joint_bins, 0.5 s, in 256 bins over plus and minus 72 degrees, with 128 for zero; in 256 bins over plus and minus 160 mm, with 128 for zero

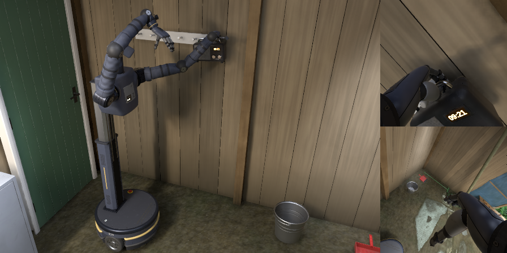R joints 158 5 -92 64 -62 104 -118, 371 38 1635, 0 0 -100, 100 0 0, 96, tips 15 -12 123, 21 106 124, 4 106 125, -13 107 122, -28 104 102. L joints 97 34 -20 46 -51 -95 38, 533 674 1554, -12 63 -76, 8 -76 -64, 0, tips 13 -54 119, 25 -62 123, 4 -67 124, -10 -43 56, -22 -42 51. Torso joints 862. Camera 1237 -1806 2150, -31 83 -46, 94 35 1

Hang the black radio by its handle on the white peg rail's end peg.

128 128 128 128 128 128 128 255 128 128 128 128 128 128 128 128 128 128 128 128 128 128 128 128 128 128 128 128 128 128 48 129 120 125 129 116 129 128 116 128 128 128 128 128 128 128 128
